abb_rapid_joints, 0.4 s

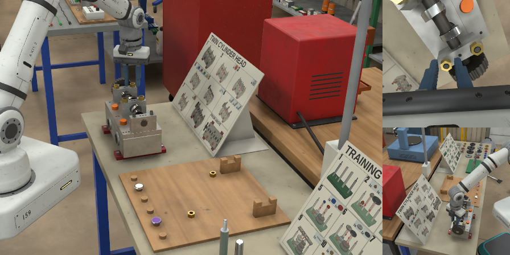R joints -86 32 93 0 55 156, 97 570 147, 0 0 -100, -94 -35 0, 26. Torso joints 491. Base. Camera 1043 -884 871, -40 80 -46, 89 46 2
MoveAbsJ [-86.2,32.1,92.5,0.1,55.2,155.6], vmax, fine, tool0;
g_MoveTo 26.3;
Set_torso [491.3];
Set_base [0.0,0.0,0.0];

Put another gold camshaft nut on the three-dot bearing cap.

MoveAbsJ [-82.2,28.8,93.9,0.2,57.2,141.0], vmax, fine, tool0;
g_MoveTo 30.3;
Set_base [0.3,0.1,0.0];
